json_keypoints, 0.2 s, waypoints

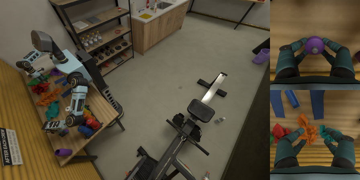R 331 -329 1102, 0 0 -100, 0 100 0, 53, tips 19 -35 131, 19 35 131, -19 34 131, -19 -34 131. L 480 190 842, 0 0 -100, 1 100 0, 35, tips 19 25 131, 19 -26 131, -19 -26 131, -19 25 131. Base. Camera 73 878 1869, -36 -43 -83, -71 70 -5
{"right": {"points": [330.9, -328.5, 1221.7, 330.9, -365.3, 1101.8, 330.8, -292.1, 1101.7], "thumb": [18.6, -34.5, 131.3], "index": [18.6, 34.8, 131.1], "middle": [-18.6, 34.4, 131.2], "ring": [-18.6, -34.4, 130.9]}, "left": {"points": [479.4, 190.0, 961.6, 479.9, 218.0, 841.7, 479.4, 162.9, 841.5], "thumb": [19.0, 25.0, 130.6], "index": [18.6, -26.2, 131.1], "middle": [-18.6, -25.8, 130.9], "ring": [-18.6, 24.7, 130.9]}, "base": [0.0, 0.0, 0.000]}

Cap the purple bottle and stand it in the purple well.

{"right": {"points": [331.2, -327.9, 1221.8, 331.5, -364.6, 1101.8, 331.2, -291.3, 1101.8], "thumb": [19.1, -34.9, 130.6], "index": [18.6, 34.7, 131.2], "middle": [-18.6, 34.9, 131.6]}, "left": {"points": [480.4, 189.4, 993.8, 480.0, 210.8, 874.0, 480.0, 170.4, 873.7], "thumb": [19.0, 1.5, 121.1], "index": [18.6, 9.8, 114.1], "middle": [-18.6, 10.2, 113.9], "ring": [-18.6, -10.3, 113.9]}, "base": [0.2, -0.1, 0.000]}
